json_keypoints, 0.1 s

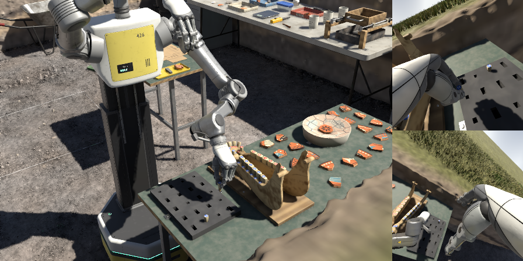R 529 56 604, 0 0 -100, 100 0 0, 104, tips 9 -10 133, 25 112 135, 7 113 135, -11 113 131. L 679 91 76, 8 -23 -97, -99 -15 -4, 0, tips 16 -38 134, 17 -61 135, 7 -47 73, -11 -44 64. Base. Camera 1727 -537 1055, -76 39 -52, 48 88 -5
{"right": {"points": [529.7, 55.7, 723.8, 467.6, 55.5, 603.9, 591.3, 55.5, 603.6], "thumb": [8.8, -9.9, 133.1], "index": [24.9, 112.2, 134.9], "middle": [6.5, 112.7, 135.3], "ring": [-11.4, 113.1, 131.3]}, "left": {"points": [670.2, 119.0, 191.9, 669.4, 89.3, 75.2, 689.4, 92.4, 76.1], "thumb": [16.5, -37.7, 133.6], "index": [17.3, -61.3, 135.0], "middle": [7.2, -47.2, 73.2], "ring": [-10.6, -44.0, 64.4]}, "base": [0.0, 0.0, 0.000]}

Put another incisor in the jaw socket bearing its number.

{"right": {"points": [529.4, 55.6, 724.0, 467.3, 55.4, 604.1, 591.0, 55.4, 603.8]}, "left": {"points": [624.8, 130.9, 220.6, 636.1, 105.9, 103.4, 655.7, 111.1, 105.9], "thumb": [17.5, -53.5, 128.6], "index": [20.1, -46.2, 129.3], "middle": [7.1, -47.1, 71.0], "ring": [-10.6, -45.0, 61.4]}}
